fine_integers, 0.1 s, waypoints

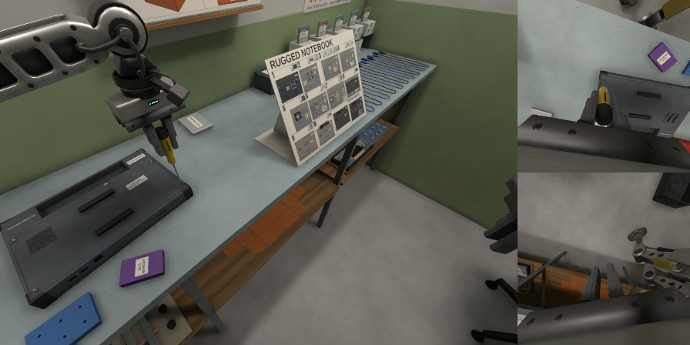R 270 -399 977, 0 0 -100, -95 31 0, 13. L 472 181 1021, 0 0 -100, -72 70 0, 21. Base. Camera 120 -2 1306, 69 -2 -72, -3 -100 0
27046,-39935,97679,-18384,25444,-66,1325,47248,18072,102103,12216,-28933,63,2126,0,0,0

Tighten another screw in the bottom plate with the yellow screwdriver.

27040,-39945,97668,-18444,25421,23,1325,47347,18073,102092,23417,-20950,36,1,-39,0,0
